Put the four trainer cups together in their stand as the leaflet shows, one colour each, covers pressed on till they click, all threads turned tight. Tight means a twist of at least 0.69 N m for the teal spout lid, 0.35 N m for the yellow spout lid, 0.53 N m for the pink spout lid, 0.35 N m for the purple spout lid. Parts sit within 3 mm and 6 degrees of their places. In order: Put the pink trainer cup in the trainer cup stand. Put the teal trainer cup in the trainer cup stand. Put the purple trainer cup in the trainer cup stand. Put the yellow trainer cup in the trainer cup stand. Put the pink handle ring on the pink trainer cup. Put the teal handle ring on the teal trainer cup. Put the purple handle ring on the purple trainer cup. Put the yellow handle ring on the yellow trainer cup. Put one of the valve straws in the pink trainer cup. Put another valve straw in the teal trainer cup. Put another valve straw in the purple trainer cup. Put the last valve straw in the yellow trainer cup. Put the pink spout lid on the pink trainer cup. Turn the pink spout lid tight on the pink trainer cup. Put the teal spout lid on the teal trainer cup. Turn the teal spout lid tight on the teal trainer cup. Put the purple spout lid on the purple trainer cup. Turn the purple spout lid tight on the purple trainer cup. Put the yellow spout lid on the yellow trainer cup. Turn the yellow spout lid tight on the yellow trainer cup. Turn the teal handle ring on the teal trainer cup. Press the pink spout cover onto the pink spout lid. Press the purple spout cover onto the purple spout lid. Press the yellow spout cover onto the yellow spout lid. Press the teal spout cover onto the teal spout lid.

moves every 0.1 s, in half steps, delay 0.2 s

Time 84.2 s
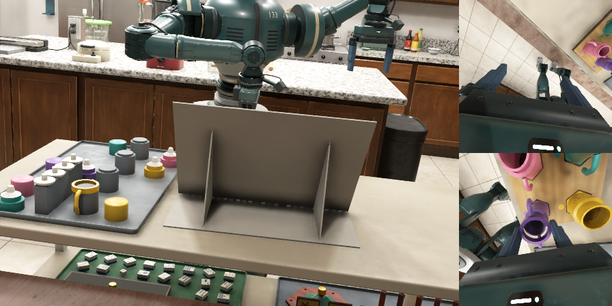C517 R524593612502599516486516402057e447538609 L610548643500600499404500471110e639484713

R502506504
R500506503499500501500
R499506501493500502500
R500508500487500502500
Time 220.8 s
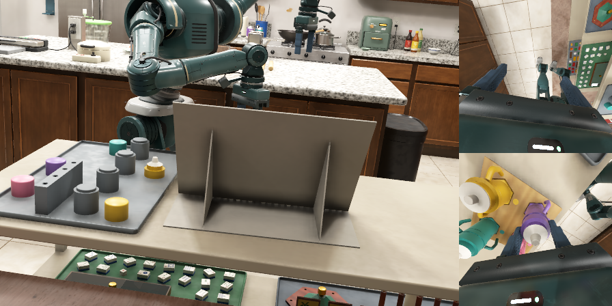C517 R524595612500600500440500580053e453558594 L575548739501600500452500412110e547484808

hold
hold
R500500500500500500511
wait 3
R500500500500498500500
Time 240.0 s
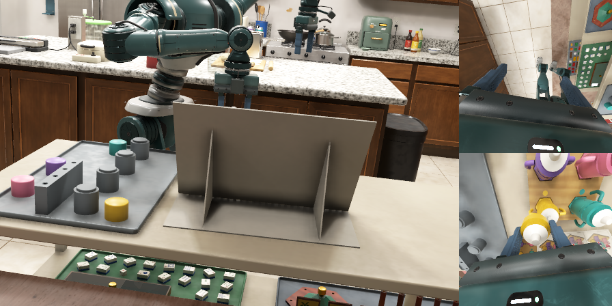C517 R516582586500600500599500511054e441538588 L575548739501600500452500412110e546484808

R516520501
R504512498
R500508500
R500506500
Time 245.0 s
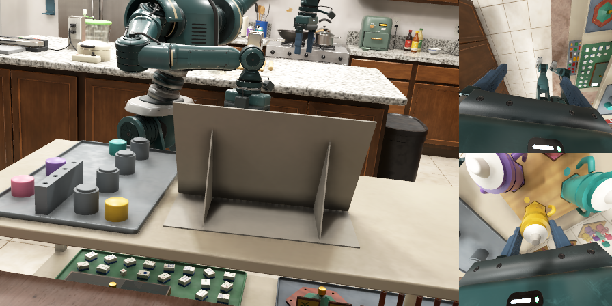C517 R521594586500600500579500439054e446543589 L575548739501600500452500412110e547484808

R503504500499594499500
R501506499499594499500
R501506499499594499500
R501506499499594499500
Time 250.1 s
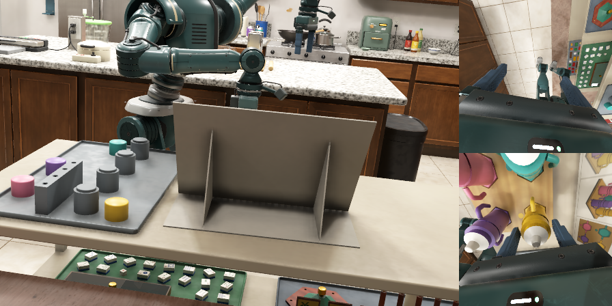C517 R521595586500600500517500401065e446546590 L575548739501600500452500412110e546484808

R499500501500396500500
R500500500501396501500
R500500500501396501500
R499500501500396500500
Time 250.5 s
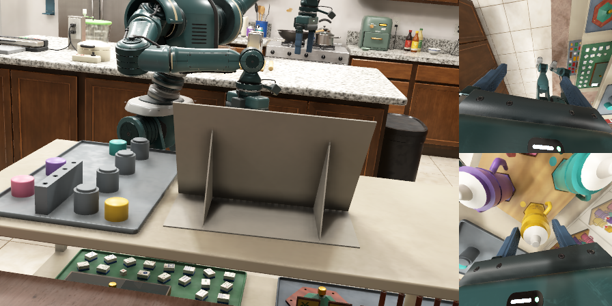C517 R521595586500600500583500444065e445545589 L575548739501600500452500412110e546484808

R499500501500396500500
R499500499501396501500
R499500499501396501500
R499500499500396500500
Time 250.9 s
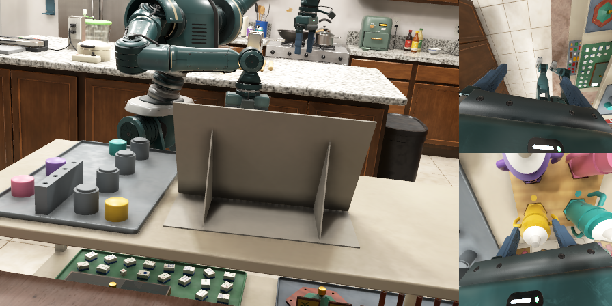C517 R520595586500600500598500520065e445544589 L575548739501600500452500412110e546484808

R499500499500398500500
R500500500499412501500
R500500500499432501500
R500500500501460501500
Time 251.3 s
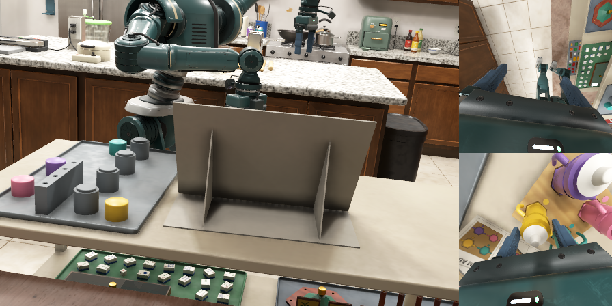C517 R520595586500600500556500583065e445543589 L575548739501600500452500412110e546484808

R500500500501486501500
R500500500500498500500
R500500500500500500460
R500500500500500500460
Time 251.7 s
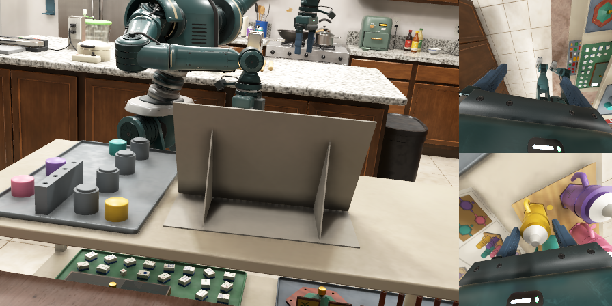C517 R520595586500600500533500594065e445543589 L575548739501600500452500412110e546484808

R500500500500500500460
R500500500500502500490
R500500500500502500490
R500500500500500500490
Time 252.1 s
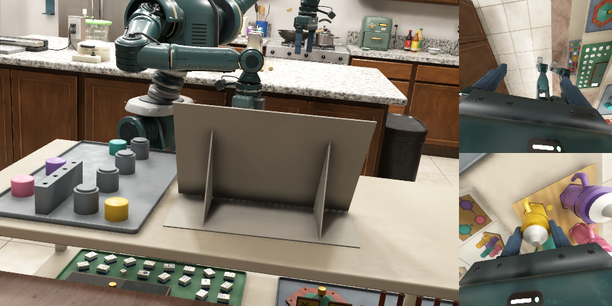C517 R520595586500600500533500594053e445543589 L575548739501600500452500412110e546484808

hold
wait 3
R500502500500510500500
R500504500499532499500
R500506500499556499500
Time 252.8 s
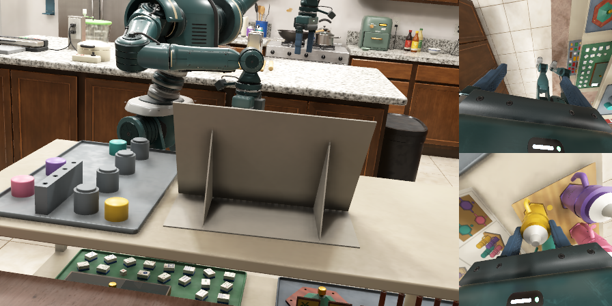C517 R520595586500600500534500594053e445543589 L575548739501600500452500412110e546484808

R501506501500576500500
R503506500500590500500
R501506501499594499500
R500506500499594499500
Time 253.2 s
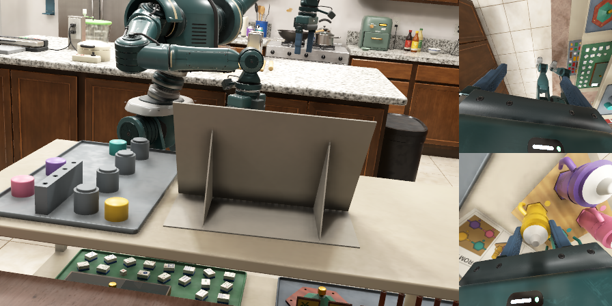C517 R520595586499600500573500568053e445544589 L575548739501600500452500412110e547484808

R501506499499594499500
R501506499499594499500
R501506499499594499500
R501506499499592499500
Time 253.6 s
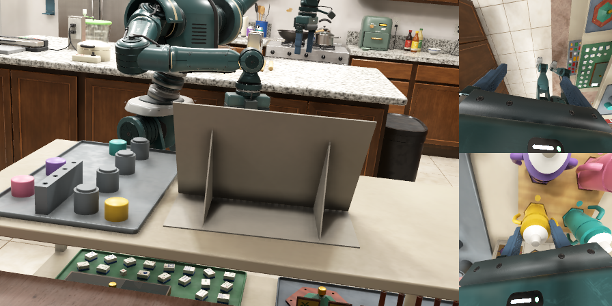C517 R520596586500600500600500504053e445545589 L575548740501600500452500412110e546484808

R501506499497592500500
R501504499497594500500
R501506499497596500500
R501506499499594499500
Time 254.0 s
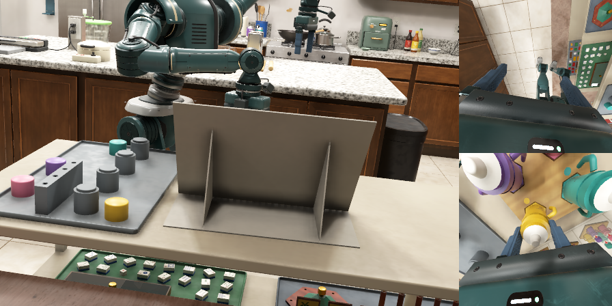C517 R521596586500600500578500438053e446546590 L575548739501600500452500412110e546484808

R501506499499594499500
R501506499497594500500
R501506499497594500500
R500506497499594499500
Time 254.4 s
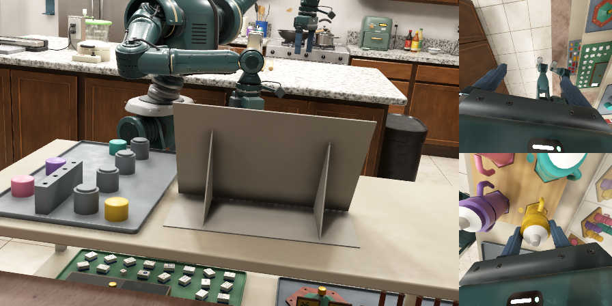C517 R521596586500600500518500402053e446547590 L575548739501600500452500412110e546484808

R500506497499592499500
R500506497500594500500
R500506497499594501500
R500506500497594500500
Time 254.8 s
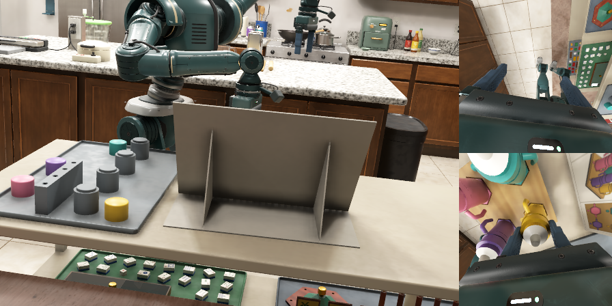C517 R521596586500600500450500413053e446549590 L575548739501600500452500412110e546484808

R500506500497594500500
R499506499500594500500
R499506499500590500500
R500504500500578500500
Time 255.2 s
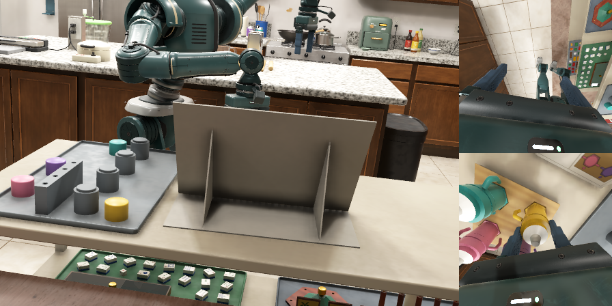C517 R521596585500600500406500467053e446550591 L575548739501600500452500412110e546484808

R500506500499562501500
R500506500500546500500
R500506500500534500500
R500506500500530500500
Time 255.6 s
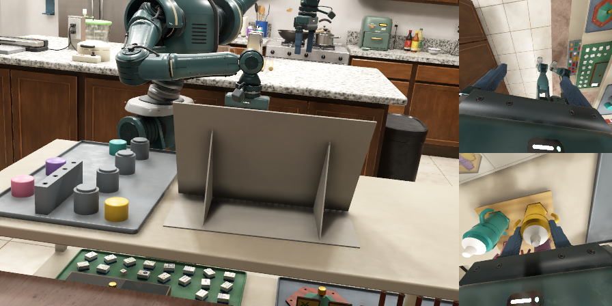C517 R520596585500600500402500520053e446551591 L575548739501600500452500412110e546484808

R500506500500528500500
R500506500500528500500
R500506500500530500500
R500506500500530500500
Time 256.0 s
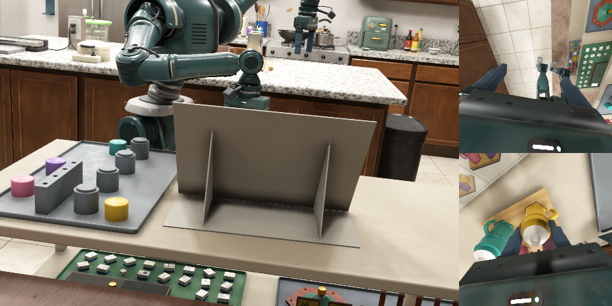C517 R520596585500600500409500542053e446552591 L575548739501600500452500412110e546484808

R500506500500528500500
R500506500500528500500
R500506500500530500500
R500506500500532500500
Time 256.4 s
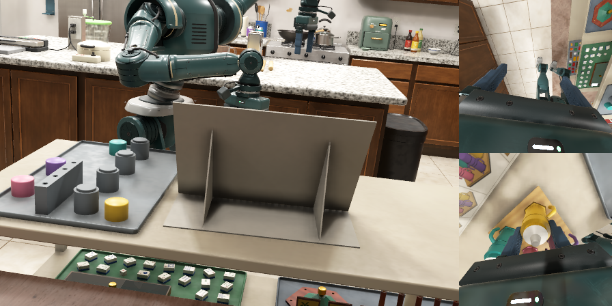C517 R520596585500600500420500560053e446553592 L575548739501600500452500412110e546484808

R500500500500494500500
hold
R500500500500496500500
hold
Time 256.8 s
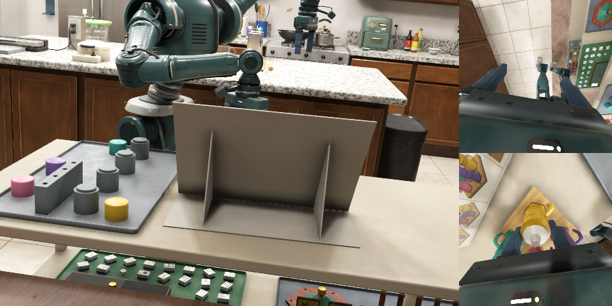C517 R520596585500600500423500563053e446553592 L575548739501600500452500412110e547484808

hold
R501500499500500500514
hold
R500500500
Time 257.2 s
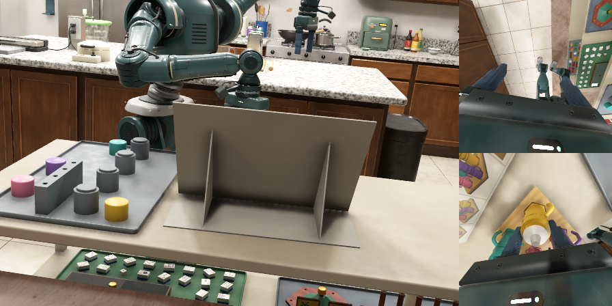C517 R520596585500600500423500564054e446553592 L575548739501600500452500412110e546484808

hold
hold
hold
R500476500
R500448500500498500500
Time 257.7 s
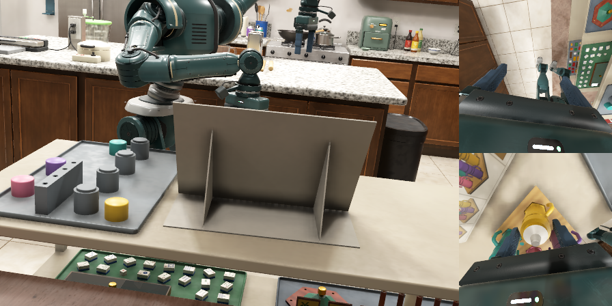C517 R520596585500600500423500564067e446553592 L575548739501600500452500412110e546484808

R500430500500490500500
R500426500500480500500e508458488
R503438500500472500500e508454488
R507452498501468501503e513464493
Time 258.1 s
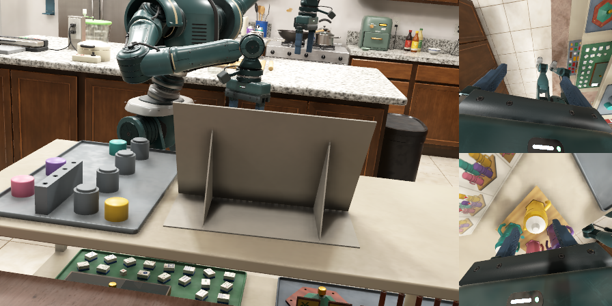C517 R520582585501600500418501557067e447547590 L575548739501600500452500412110e546484808

R518464498501466501500e521468495
R531472496500466500500e530474498
R538484495500466500500e535478500
R541496495500466500500e537480502
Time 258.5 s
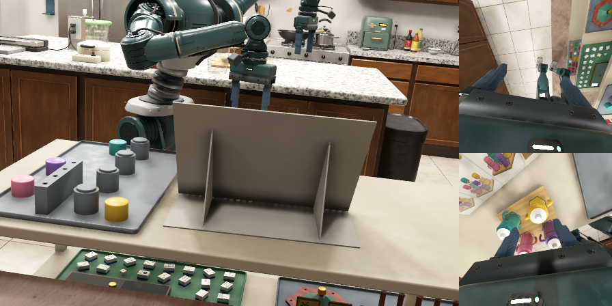C517 R524574585500600500406500535070e452539589 L575548739501600500452500412110e547484808

R544504495500466500500
R544508495500466500504
R541510495500466500500
R541512495499466499500
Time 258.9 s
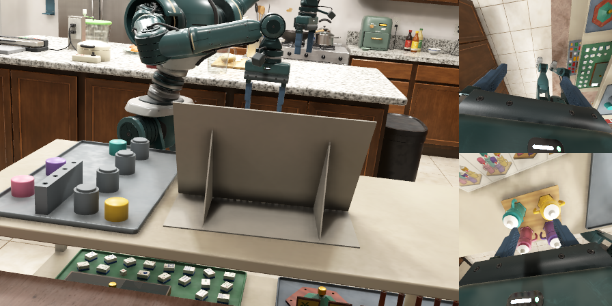C517 R534574584500600501400500509074e461537590 L575548739501600500452500412110e546484808

R544514495499466499500
R547516495500468500500
R547520495500476500500
R542520493499488499503
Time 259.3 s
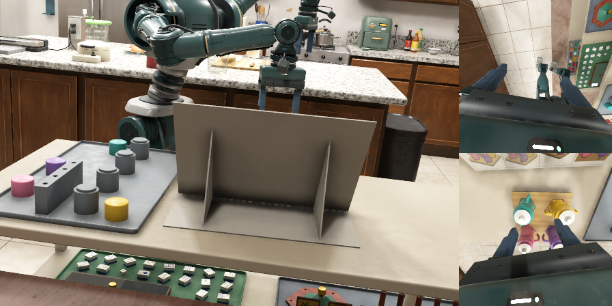C517 R543577583500600501402500483074e470537593 L575548739501600500452500412110e546484808

R524518495499496499500
R507514498
R500508500
R500502500500500500500
